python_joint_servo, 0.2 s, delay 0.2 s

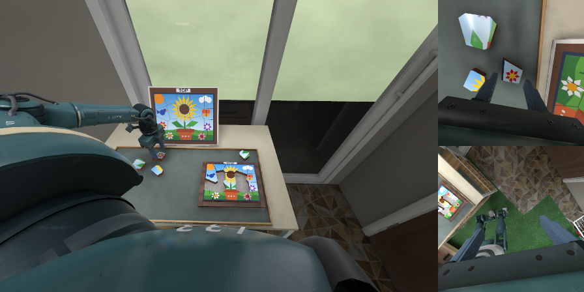R joints -9 132 34 100 -45 100 -150, 362 -316 1281, 0 0 -100, 0 -100 0, 110. L joints 47 82 -75 85 -93 62 107, 365 539 827, 0 0 -100, 97 24 0, 52. Torso joints 440. Base. Head 32 46. Camera 98 43 1369, 59 37 -72, 53 -85 0
right.servo_j([-0.162, 2.303, 0.600, 1.739, -0.784, 1.737, -2.614])
right.gripper.move(0.110)
left.servo_j([0.818, 1.429, -1.303, 1.481, -1.631, 1.083, 1.862])
left.gripper.move(0.052)
torso.move(0.440)
base.move(0.000, 0.000, 0.000)
head.move(0.557, 0.802)

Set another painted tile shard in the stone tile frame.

left.servo_j([0.795, 1.402, -1.314, 1.448, -1.636, 1.048, 1.855])
head.move(0.556, 0.801)
